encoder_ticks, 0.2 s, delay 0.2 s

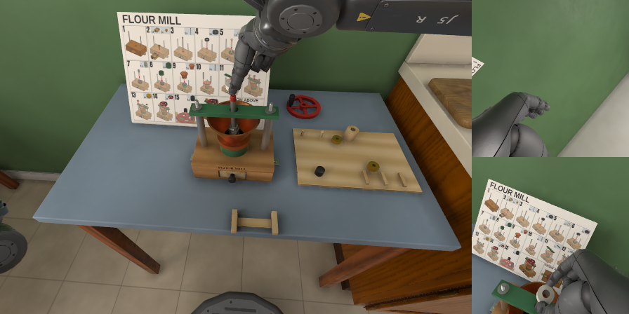R joints 126 24 -100 104 -100 64 -86, 506 34 1046, 0 34 -94, 100 -1 0, 12, tips 16 27 124, 15 62 126, 7 45 63, -10 43 56, -22 42 51. L joints -36 50 26 133 -103 -57 -41, 309 442 1122, 0 0 100, -97 -26 0, 96, tips 15 11 123, 21 -104 125, 4 -105 125, -12 -105 122, -28 -103 103. Torso joints 213. Base. Head 4 45. Camera 132 7 1291, 62 4 -79, 6 -100 -1
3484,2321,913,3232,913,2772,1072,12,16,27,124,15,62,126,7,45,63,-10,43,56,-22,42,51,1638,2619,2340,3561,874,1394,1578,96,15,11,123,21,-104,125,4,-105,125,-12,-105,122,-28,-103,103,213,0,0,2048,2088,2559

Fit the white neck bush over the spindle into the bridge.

3476,2320,903,3245,889,2768,1088,0,18,45,119,18,46,120,7,45,63,-11,43,56,-22,42,51,1638,2619,2340,3561,874,1394,1578,96,15,11,124,21,-104,124,4,-105,125,-12,-105,122,-28,-103,104,213,0,0,2048,2088,2560
